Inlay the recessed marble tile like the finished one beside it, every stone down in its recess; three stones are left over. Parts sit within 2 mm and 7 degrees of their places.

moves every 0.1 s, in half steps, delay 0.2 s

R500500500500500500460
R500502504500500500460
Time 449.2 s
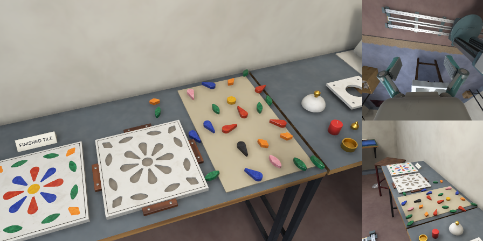C545 R590617304500600500589500546096e612570311

R503504510500500500460
R506514532498498504500
R511526557496498506460
R517538587496498508460
R520548607495498510460
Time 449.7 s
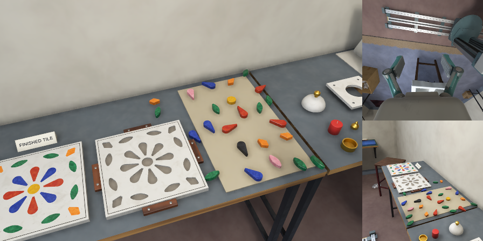C545 R591618307499600500589501546073e614572316

R521556617495496512500
R523562623495496512500
R523566625495496512500
R523568625495496512500
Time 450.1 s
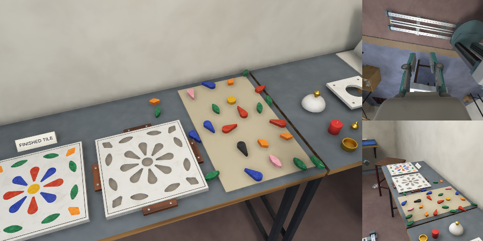C545 R594626325493600496587508548026e622580334

R523570625495496512500
R523574623495496512500
R523578623495498512500
R523580623495498512500
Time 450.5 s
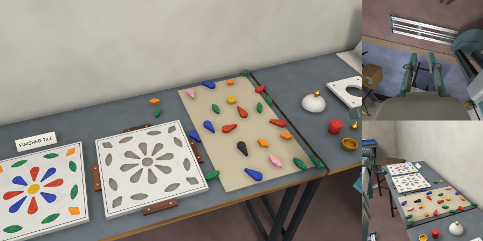C545 R598638346486599492585516549026e630592354

R523582623495498512500
R523586623495496512500
R523588625497496512500
R523592625497496512500
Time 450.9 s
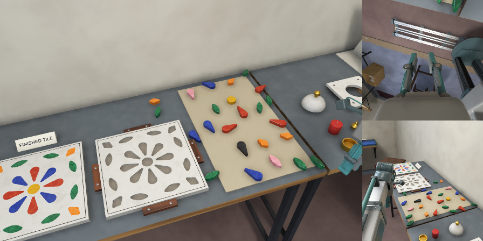C545 R602652367479597488583524550026e638605373

R521588617497498510500
R520580607495498510500
R515562583496498508500
R511544555
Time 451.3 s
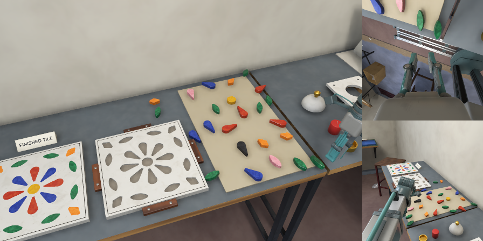C545 R605668388473595484580531551026e645618391

R506526528
R503512510500500500500
hold
hold
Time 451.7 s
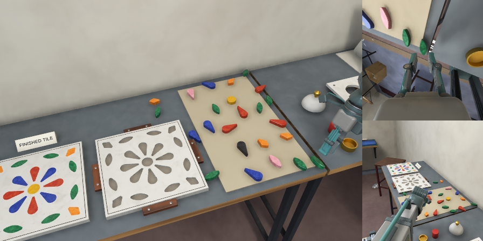C545 R607675398470594482579535551026e647624398

R500502500502500500503
R496514494504498500500
R489530491508496502500
R485540489
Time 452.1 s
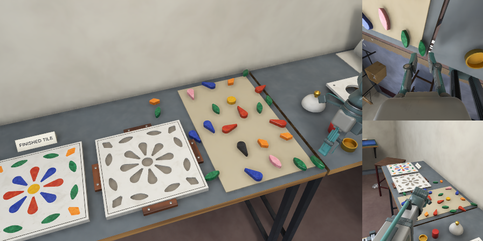C545 R607676398470594483578534552029e647624397

R484544493
R486538497
R488532499
hold
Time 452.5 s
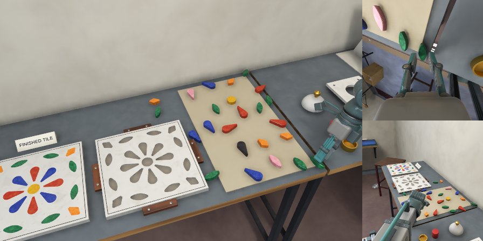C545 R604683396470594485577533554029e645630395

R498510498
hold
hold
hold
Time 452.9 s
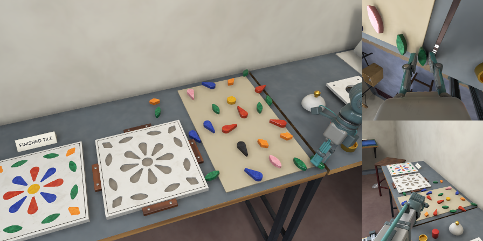C545 R603686396470594485577533554029e644632395

R500500500500500500484
hold
hold
hold
hold
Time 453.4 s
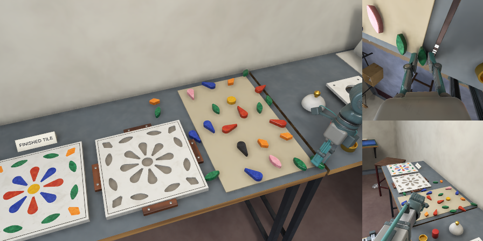C545 R603686396470594485577533554021e644632395

hold
R500496500500500500490
R500482500
R498466500
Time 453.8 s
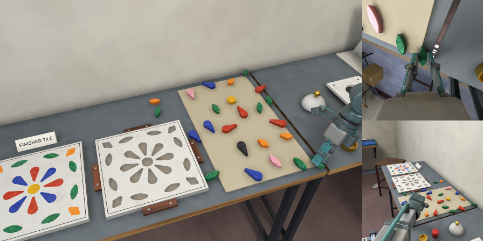C545 R603686396470594485577533554020e644632395

R492456500
R480456499500502498500
R448462501502508494500
R416470501502512492500
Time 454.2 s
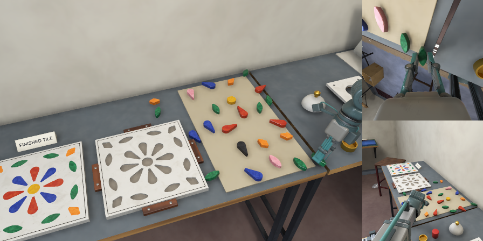C545 R603680396470594485578533554020e643626395

R380480501501518488500
R362488500501520486500
R350494501503522486500
R348498501503522486500
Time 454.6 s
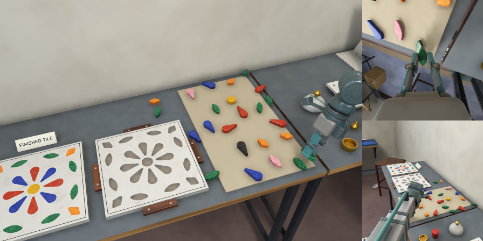C545 R588675396474596488583528548020e623622395

R348500501501522486500
R346502499501522486500
R346500499499522486500
R346500499499522486500
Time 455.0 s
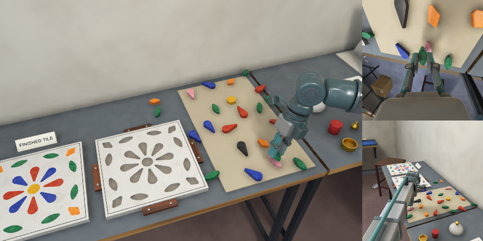C545 R559675396483598493592519535020e593620394

R348500501499522486500
R348504501499522486500
R348506501499522484500
R350510499497522486500
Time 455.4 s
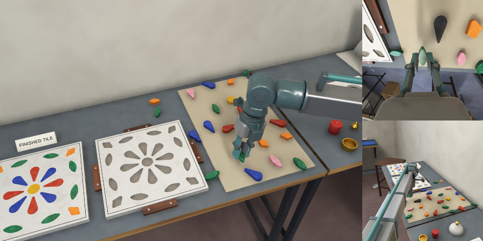C545 R532675396491599494597511523020e562620394

R360512500497520486500
R378514499497516488500
R414512499498512492500
R446512499500508496500
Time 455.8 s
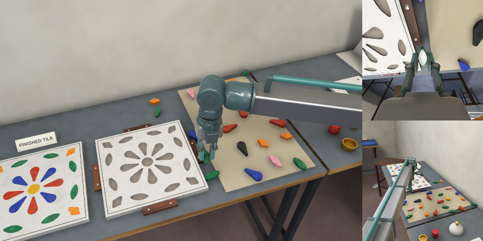C545 R510677396498600494599503512020e533621395

hold
R492504500
hold
hold
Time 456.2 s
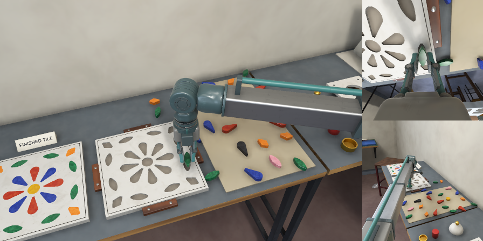C545 R501679395500600493600500507020e525623395

R500510498498498500500
R500518496
R500524496
R500522498
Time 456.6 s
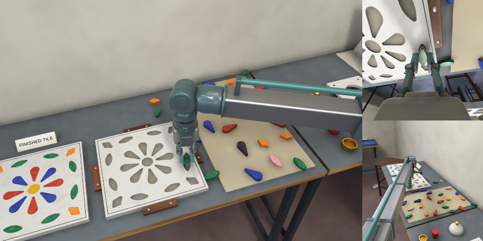C545 R501681395500600493600500508020e525624395

R500516500
R500512500
hold
hold
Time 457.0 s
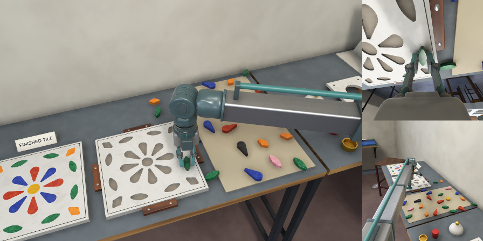C545 R501683395500600492600500508020e525627395

R500502500
hold
hold
R500502500500500500512
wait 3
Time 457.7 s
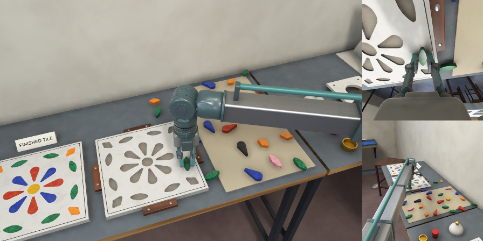C545 R501684395500600493600500508020e526627395

hold
hold
R500494500
R500482500
R504470500
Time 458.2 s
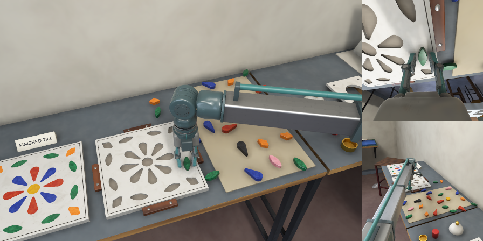C545 R501684395500600493600500508032e525627395

R512466499500498500500
R534470500500494500500
R566478500502490500500
R600484498502486500500
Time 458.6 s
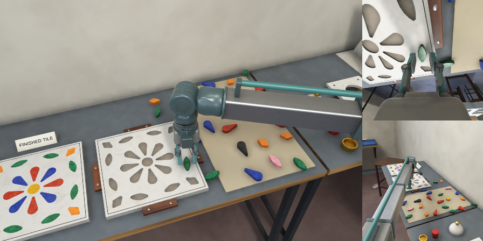C545 R503678395500600493600500509032e527622395

R628490496504482500500
R642494496504478500500
R648498495504478500500
R648500497504478500500
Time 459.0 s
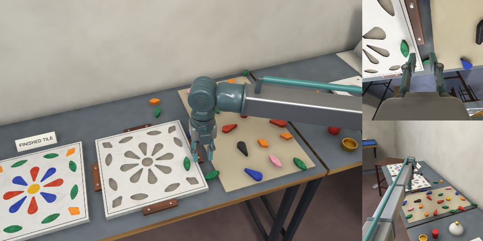C545 R519676395501600494598500517032e546621393

R648500497504478500500
R648500497502478500500
R648502497502478502500
R650504497502478502500
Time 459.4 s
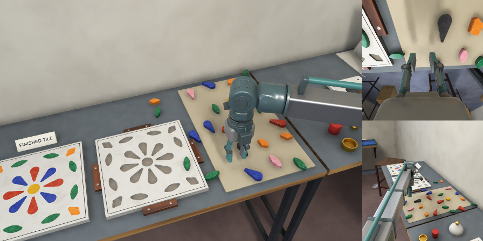C545 R548676394501600497595500532032e572621391

R650508495504478500500
R642510496504478500500
R628512496504480500500
R602512498502484500500
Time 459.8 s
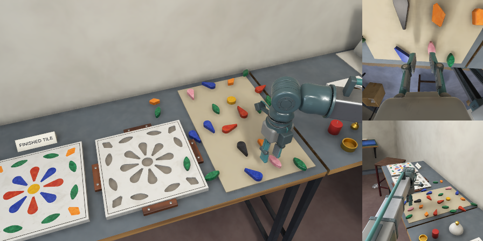C545 R570677394500600498591501542032e598622389

R570510498502490500500
R538508500
hold
hold
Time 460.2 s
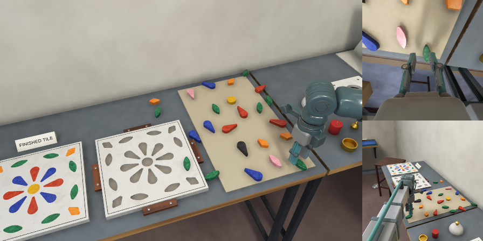C545 R588679394500600500586500551032e612623388

hold
R500514498
R500526498
R500532498500498500500
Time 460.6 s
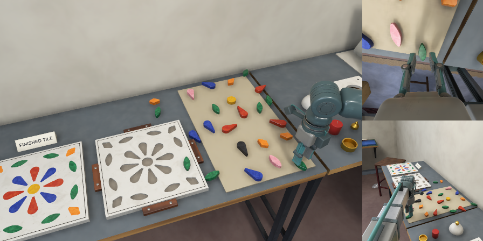C545 R588680394500600500586500551032e612624388

R500528500
hold
R500508500
hold
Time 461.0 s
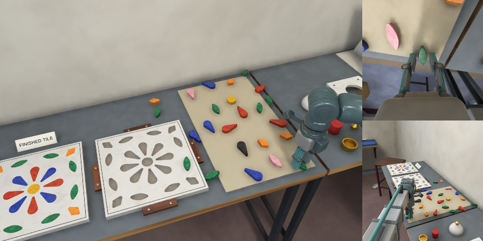C545 R588685393500600500586500551032e613628387

hold
hold
R500500500500500500481
hold
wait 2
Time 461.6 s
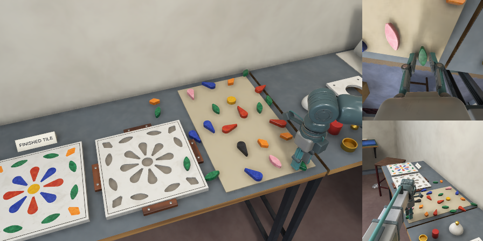C545 R588685393500600500586500551031e612628387

hold
hold
R500490500
R500476500500500500490
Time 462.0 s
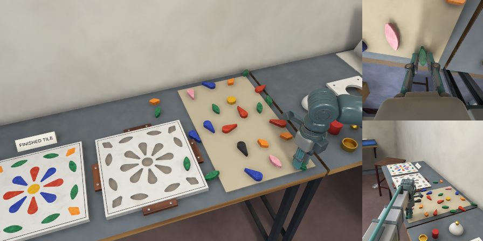C545 R588685393500600500586500551020e612628387

R496462502500498500500
R488458503500494500500
R466462508500482500500
R435468514500466500500
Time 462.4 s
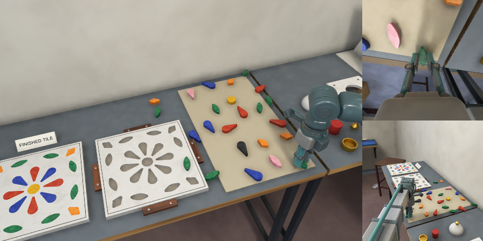C545 R588680394500600500585500552020e612624388

R403476516500448500500
R379486515500436500500
R368492508500428500500
R364498498500424500500
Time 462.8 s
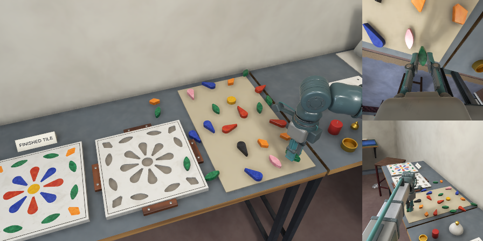C545 R576675396500600500572500569020e598620390

R367500486500422500500
R370500474500422500500
R380500465500426500500
R393500460500432502500
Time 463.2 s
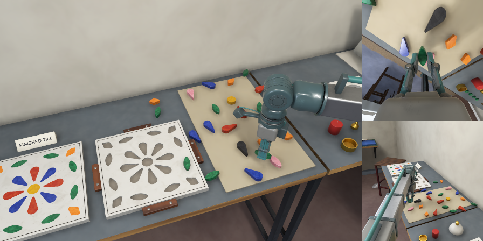C545 R553675395500600500535500594020e575619389

R418500463500446502500
R446500473500464502500
R471498484500480500500
hold
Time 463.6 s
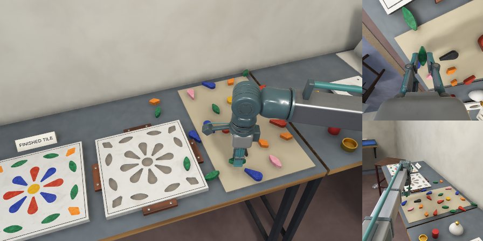C545 R536675388500600500498500600020e560619384

hold
R500500500
hold
hold
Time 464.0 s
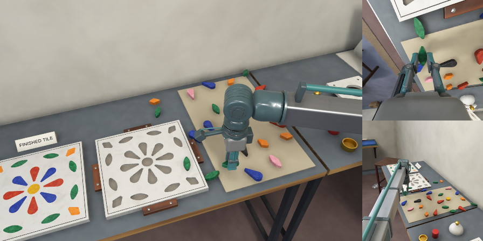C545 R534675387500600500492500600020e558619383

B501503500
B502511500
B504523500
B506536500
B508547500
B510555500
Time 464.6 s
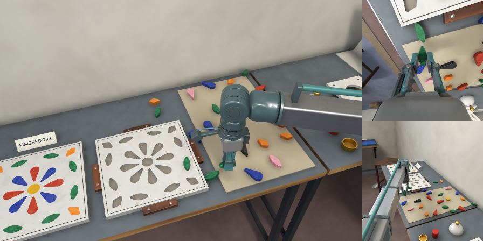C545 R528674385500600500492500600020e550619381

B511561500
B511564500
B512565500
B512563500
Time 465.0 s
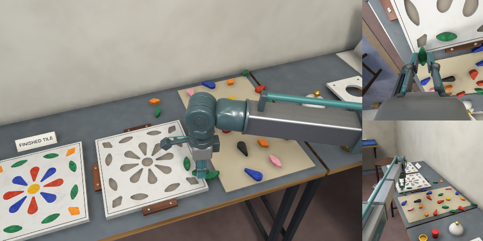C545 R504675378500600500492500600020e526619373

B510559500
B509552500
B508542500
B505531499
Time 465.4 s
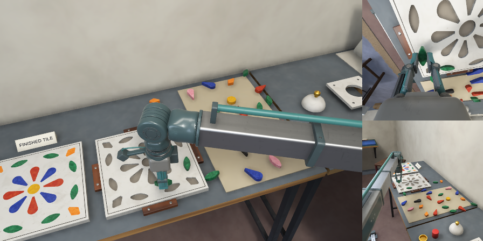C545 R479675370500600500492500600020e501619365

B503519500
hold
hold
hold
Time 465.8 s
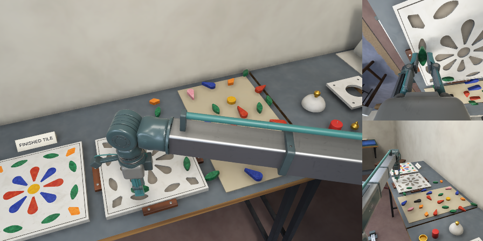C545 R467675366500600500492500600020e492619362

hold
hold
hold
R500500500
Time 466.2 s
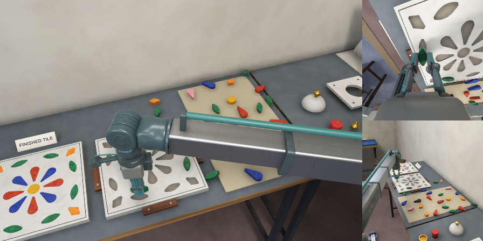C545 R468675367500600500492500600020e493619363

R498508500
R494514500
R494520500
R494520498
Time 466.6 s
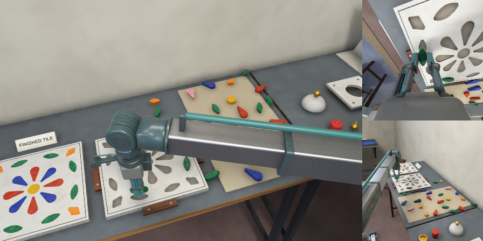C545 R468676367500600500492500600020e492620363

R496514498
hold
R498502500
hold
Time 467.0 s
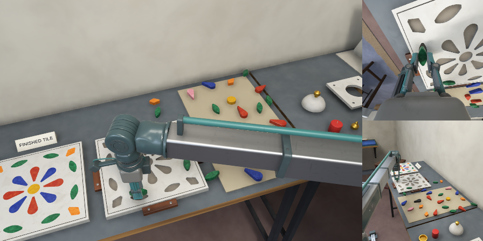C545 R467678366500600500492500600020e491622363

hold
R500510502
R502520502
R502524502
R500522500
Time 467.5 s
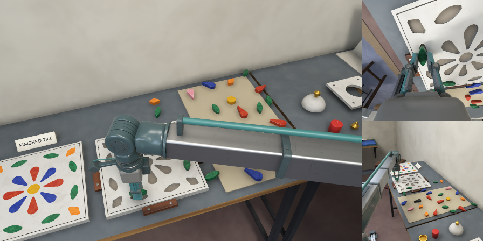C545 R467680367500600500492500600020e491624363

R500518500
R500514500
R500508500
R500504500500502502500
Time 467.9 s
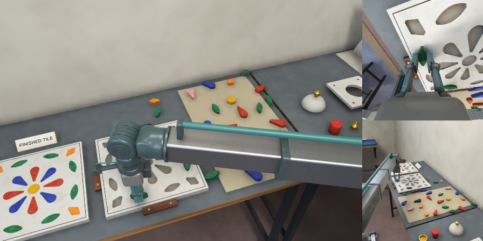C545 R467683367500600500492500600020e491627363

R500502500
hold
R500502500500500500500
hold
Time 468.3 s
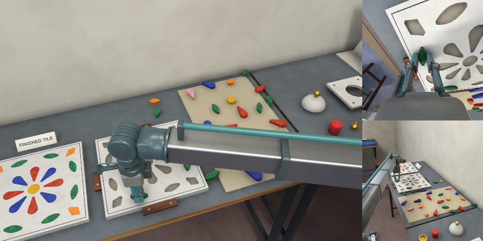C545 R467684367500600500493500600020e492627363

R500502500500500500512
hold
hold
hold
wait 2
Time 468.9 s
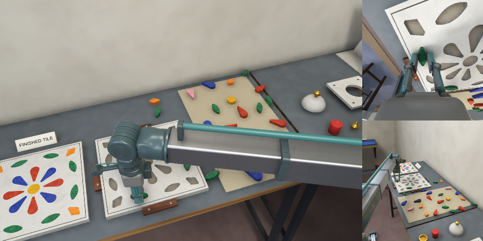C545 R467684367500600500493500600032e492627363

R500494500
R500482500
R504470502
R512466505500498498500
R537472512500492496500
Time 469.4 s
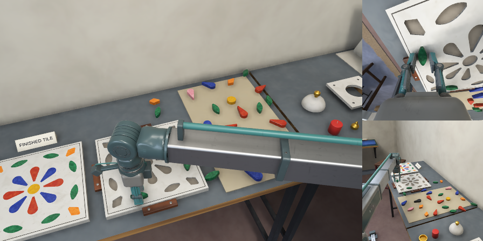C545 R467682367499600500493500600032e492625363

R569478522500484492500
R604484534499476488500
R633490544499470484500
R649496549501466484500
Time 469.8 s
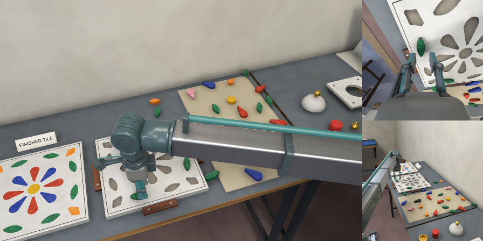C545 R474677369502600500487500599032e499621366

R655502551501466482500
R651504549503466482500
R637506546503470484500
R608506536503476488500
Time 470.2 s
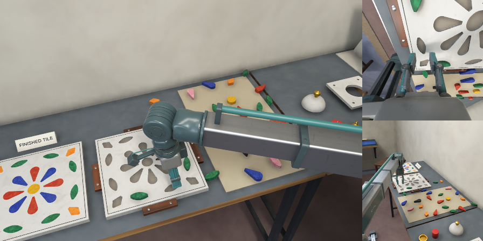C545 R499677378511599502468502595032e519622372

R572506524502484492500
R539504512502490494500
hold
R504502502
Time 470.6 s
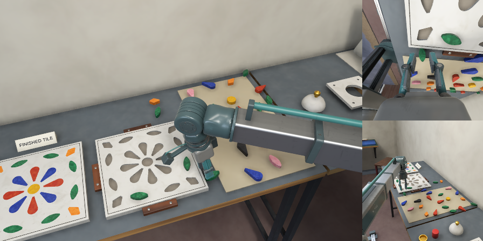C545 R517678383517598505456503590032e531623374

hold
hold
hold
R506510502498504508500
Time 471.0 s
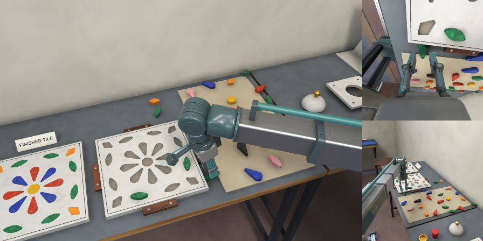C545 R518678384519598506455503589032e531623374

R510520503495506514500
R512530503495506512500
R508532502496504508500
R504530500
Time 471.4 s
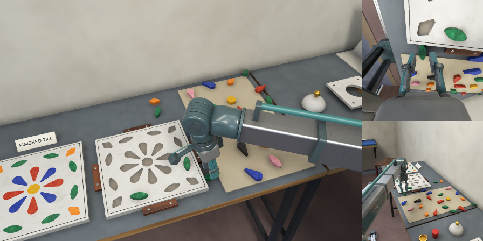C545 R519681384513599503457503590032e535625376

R502524500
R502514500
hold
R500502500
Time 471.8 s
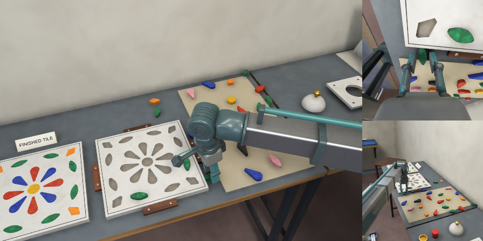C545 R520685384512599503458502591032e537629376

hold
hold
R500500500500500500480
hold
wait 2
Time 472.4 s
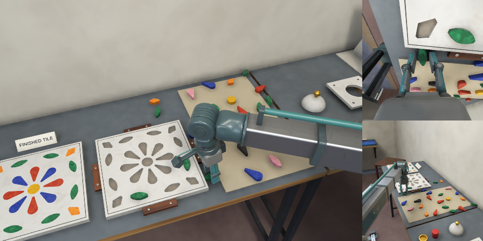C545 R520685384512599503458502591025e537629376

hold
hold
R500490500
R500474500
